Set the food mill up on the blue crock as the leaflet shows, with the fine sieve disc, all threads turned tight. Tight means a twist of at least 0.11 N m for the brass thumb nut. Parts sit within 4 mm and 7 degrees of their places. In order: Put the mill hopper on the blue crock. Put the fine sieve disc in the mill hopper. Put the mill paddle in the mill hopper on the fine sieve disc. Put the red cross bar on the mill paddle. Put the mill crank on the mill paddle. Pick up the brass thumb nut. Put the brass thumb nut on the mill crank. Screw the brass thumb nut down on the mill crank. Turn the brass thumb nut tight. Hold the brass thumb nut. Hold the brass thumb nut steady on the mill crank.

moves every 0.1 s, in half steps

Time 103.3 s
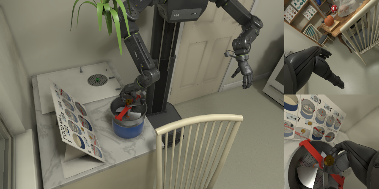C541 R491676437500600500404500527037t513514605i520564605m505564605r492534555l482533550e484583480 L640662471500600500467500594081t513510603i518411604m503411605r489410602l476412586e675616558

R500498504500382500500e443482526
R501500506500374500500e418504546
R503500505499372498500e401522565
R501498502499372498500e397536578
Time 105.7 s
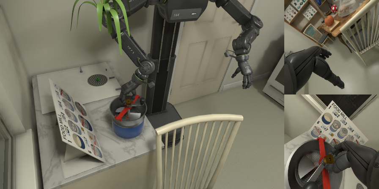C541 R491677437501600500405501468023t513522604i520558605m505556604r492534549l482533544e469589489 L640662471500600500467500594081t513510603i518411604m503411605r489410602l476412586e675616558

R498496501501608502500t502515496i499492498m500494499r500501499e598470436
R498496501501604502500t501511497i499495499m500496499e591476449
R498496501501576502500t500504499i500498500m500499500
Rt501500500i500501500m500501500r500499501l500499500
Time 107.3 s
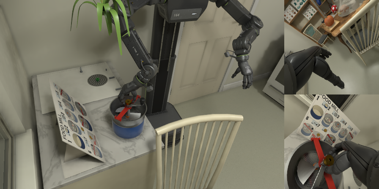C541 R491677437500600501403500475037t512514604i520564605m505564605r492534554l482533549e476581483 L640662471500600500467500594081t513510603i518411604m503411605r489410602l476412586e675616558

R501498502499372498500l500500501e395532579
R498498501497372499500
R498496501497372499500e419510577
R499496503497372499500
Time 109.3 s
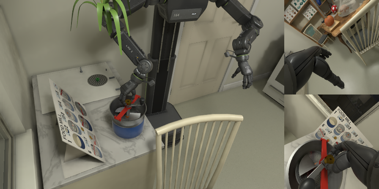C541 R491677437501600500411501455024t513522604i520558605m505558605r492534550l482533545e466589491 L640662471500600500467500594081t513510603i518411604m503411605r489410602l476412586e675616558

R499498503501606502500t501520494i499489497e590478436
R499496503501608502500t501518494m500491497e591474445
R499496503499602503500t500514496i499492498m500494498e588478453
R501496502498572501500t500505499i499498500m500498500
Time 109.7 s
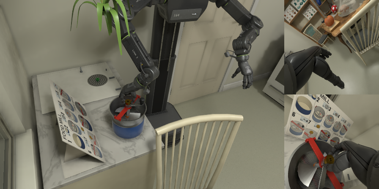C541 R491677437500600500401500517024t513521604i521558605m505558605r492535548l482534544e480585481 L640662471500600500467500594081t513510603i518411604m503411605r489410602l476412586e675616558

R501496502500538500500t501500500i499501500m500501500
Rt501499500i499502500m500501500
Rt501499500i500502500m500502500
Rt500499500i500503500m500502500
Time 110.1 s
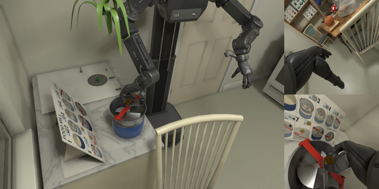C541 R491676437500600500406500533029t513519604i520560605m505560605r492535548l482534544e484585480 L640662471500600500467500594081t513510603i518411604m503411605r489410602l476412586e675616558

Rt500497500i500504500m500504500
Rt500497500i500502500m500502500
Rt500496500i500501500m500502500r500500502l500500501
R499498503500494500500t500498500r500498503l500500503
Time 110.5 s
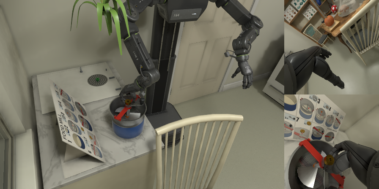C541 R491676437500600500405500533034t513516604i520563605m505563605r492535548l482534544e484585479 L640662471500600500467500594081t513510603i518411604m503411605r489410602l476412586e675616558

R499498503500458500500i500501500m500501500r500499505l500499502e492484502
R499498503500418500500m500501500l500499504
R500498504500386500500e445478525
R501500506500374500500r500500503l500500503e419504543
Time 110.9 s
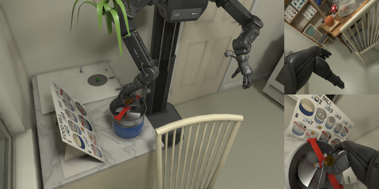C541 R491676437500600501400500495036t513515604i520564605m505564605r492534553l482533548e480581481 L640662471500600500467500594081t513510603i518411604m503411605r489410602l476412586e675616558

R503500505499372498500r500500502e402518562
R502498504499372498500e397526575
R498496501499372498500l500500501e405524581
R498496501497372499500
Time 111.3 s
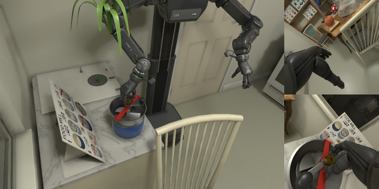C541 R491677437500600501431501427037t513515604i520564605m505564605r492533555l482533549e463585493 L640662471500600500467500594081t513510603i518411604m503411605r489410602l476412586e675616558

R496496502497372499500
R499496503497376499500t500503500i500498500m500498500
R497498504497398499500t500505500i500495500m500495500
R496498502497428499500e478502530
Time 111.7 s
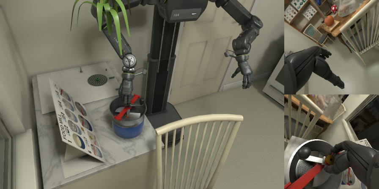C541 R491677437499600500496500400033t513517604i520562605m505562605r492533555l482533550e453584504 L640662471500600500467500594081t513510603i518411604m503411605r489410602l476412586e675616558

R496498502499458498500t500504500i500495500m500495500
R498498501499482498500t500501500i500498500m500498500
R501498502499508498500t500507499i499497500m500497499
R502498504499532498500t501513497i499495499m500495498r500500498l501500498
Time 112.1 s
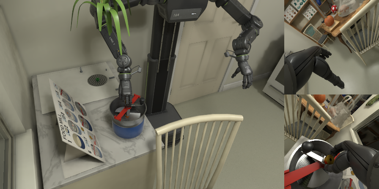C541 R491677437500600500513500401027t513519604i520559605m505559605r492533555l482533550e452585506 L640662471500600500467500594081t513510603i518411604m503411605r489410602l476412586e674616558

R502498504500562500500t501515496i499494498m500494498
R501498502500586500500t502517496i499491498m500492498r500500497
R501498502500600500500t502516496m500491498l501500498
R501496502498606501500t502518495i499490498m499491497r500500498
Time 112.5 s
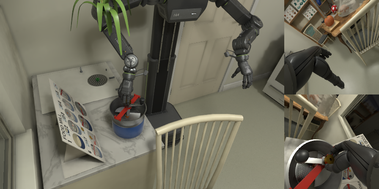C541 R491677437500600500470500405024t512521604i520558605m506558605r492533553l483533548e455587502 L640662471500600500467500594081t513510603i518411604m503411605r489410602l476412586e674616558

R501498502498608501500t502519494m499491497r500500498l500500498e556516443
R501498502501608502500t502517495i499492498m500492497r500500498l500500498
R501498502501608502500t502515496i499493498m500494498r500500498e566512442
R502498504501608502500t502513496i499494498m500495498r500500498l500500498e573504441
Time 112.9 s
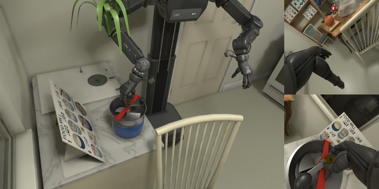C541 R491677437501600500419501441024t512521604i520557605m505557605r492533550l482533545e463590494 L640662471500600500467500594081t513510603i518411604m503411605r489410602l476412586e674616558

R502498504501610502500t502512497i499495499r500501498e585486434
R499498503501610502500m500496499l500501499e592472435
R499496503501610502500t501513497i499493498m500495498l500501499e595470440
R499494503499602503500t501511498i499494499m500495499e589478450
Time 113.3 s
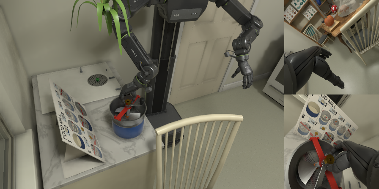C541 R491677437501600500400501501024t513521604i520558605m505557605r492534548l482534544e477586483 L640662471500600500467500594081t513510603i518411604m503411605r489410602l476412586e675616558

R500496500499574503500t500504500i500498500m500498500
Rt500500499i500501500m500501500l500499500
R499496503500514500500t500499500i500502500m500501500
Rt501499500i500503500m500502500
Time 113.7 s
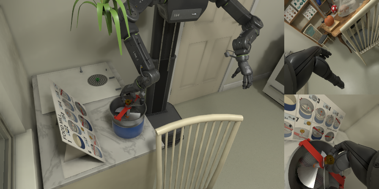C541 R491677437500600500406500534027t512519604i520559605m505558605r492534548l482533544e484585479 L640662471500600500467500594081t513510603i518411604m503411605r489410602l476412586e675616558

Rt501499500i500503500m500503500
Rt501497500i500504500m500504500
hold
Rr500500501l500500501
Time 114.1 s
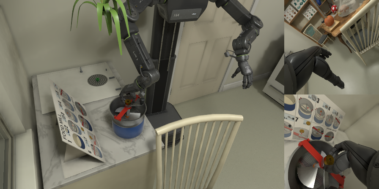C541 R491677437500600500406500534034t513516604i520563605m505562605r492534548l482533544e484585479 L640662471500600500467500594081t513510603i518411604m503411605r489410602l476412586e675616558

R499498503500492500500m500502500r500499503l501499502
R499498503500458500500t499499500l500500503e494482501
R499498503500416500500r500499503l500500503
R500498504500386500500r499501503l500500502e447476524
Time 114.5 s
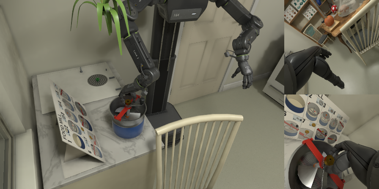C541 R491677437500600500401500514036t513515604i520564605m505564605r492533551l482533546e482582480 L640662471500600500467500594081t513510603i518411604m503411605r489410602l476412586e675616558

R501500506500374500500r499501503e419504543
R502500504500372500500r500501503l500500501e402518562
R502500504499372498500r500500502l500500501e396528576
R499496503499372498500l500500501e403524581
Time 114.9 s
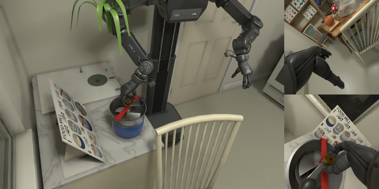C541 R491677437500600501418500442036t512515604i520564605m505564605r492534555l482532548e467584489 L640662471500600500467500594081t513510603i518411604m503411605r489410602l476412586e675616558

R498496501499372498500l501500501
R496496502497372499500l501500501e429502574
R498496501497376499500t500503500i500497500m500497500l500500502
R497498504497400499500t500505500i500495500m500495500
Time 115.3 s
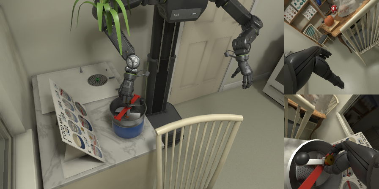C541 R491677437499600501480501402036t512515604i520563605m505564605r492534555l482532549e455585502 L640662471500600500467500594081t513510603i518411604m503411605r489410602l476412586e675616558

R496496502497428499500i500495500
R496498502499460498500t500505500i500495500m500495500
Rt500501500i500499500m500499500e494506510
R499498503499508498500t501507498i499496499m500497499r500500499l501501499
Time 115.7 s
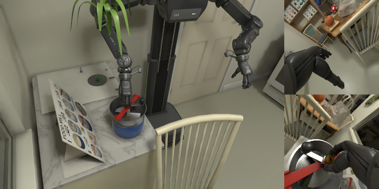C541 R491677437500600500513500401027t513519605i520559606m505559605r492534555l482532550e452584506 L640662471500600500467500594081t513510603i518411604m503411605r489410602l476412586e675616558

R500498504500530500500t501513496i499494498m500495497r500500497l501500498
R502498504500562500500t501514496i499493498m500494497
R501498502500586500500t501514497i499491498m500492498l501500498
R501498502498600501500t501515496i499490498m500491498r500500498l501500498
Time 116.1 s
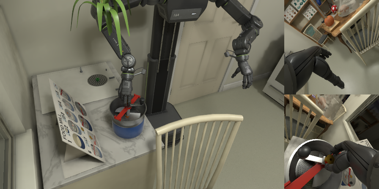C541 R491677437500600501484501401024t513522604i520558605m505559604r492534553l483532548e453586504 L640662471500600500467500594081t513510603i518411604m503411605r489410602l476412586e675616558

R501498502498606501500t501518495m500490497r500500498e544514451
R501498502498608501500t501520494i498490498r500500498l500500498
R501498502500608500500t502519495m499491497r500500498l500500498e564512438
R500498504501608502500t502517495i498492498m499492497r500500498
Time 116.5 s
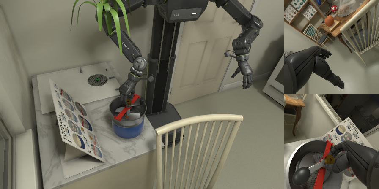C541 R491677437501600500429500430024t512521604i521557605m506558605r492534550l483533546e461589496 L640662471500600500467500594081t513510603i518411604m503411605r489410602l476412586e675616558

R500498504501608502500t502515496i498493498m499493498r500500498l500500498e573502441
R500500504501608502500t501513496i499494498m500494498r500501498l500501498e585484434
R500498504501606502500t500512497m500495498e590470436
R499496503501606502500t499511497e593472441
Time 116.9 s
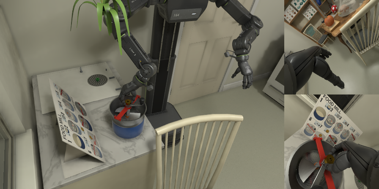C541 R491677437501600500401501487024t514521604i520558605m505558605r492534548l482533544e473587485 L640662471500600500467500594081t513510603i518411604m503411605r489410602l476412586e675616558

R499496503501602502500t500509498i499495499m500496499e588478453
R501496502501574502500t500503499i499498500m500499500
Rt501500500i500501500m500501500
R499496503500512500500t500499500i500502500m500501500
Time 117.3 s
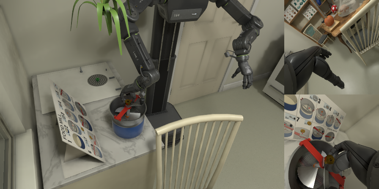C541 R491677437500600500406500534026t513520604i520559605m505559605r492534548l482534543e484585479 L640662471500600500467500594081t513510603i518411604m503411605r489410602l476412586e675616558

Rt500499500i500502500m500502500
Rt500498500i500503500m500503500
Rt501497500i500504500m500504500
Rt501497500
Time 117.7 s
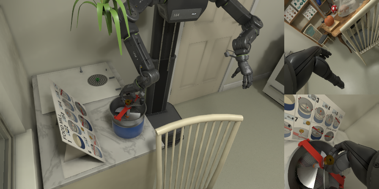C541 R491677437500600500406500534032t513517604i520562605m505562605r492534548l482534543e484585479 L640662471500600500467500594081t513510603i518411604m503411605r489410602l476412586e675616558

R501498502500494500500t500498500r500500502l500500501
R499498503500458500500m500501500r500499503l500499503e492482502
R499498503500418500500t499499500
R500500504500386500500r500500505l500499505e447478524
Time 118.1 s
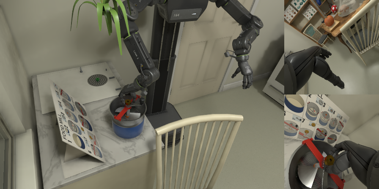C541 R491677437500600500401500515036t514515604i520564605m505564605r492534551l482533546e483582480 L640662471500600500467500594081t513510603i518411604m503411605r489410602l476412586e675616558

R501500506500374500500l500500503e419502543
R503500505500372500500e400516563
R502498504499372498500r500500502l500500501e394528577
R499498503499372498500l500500501e401526582
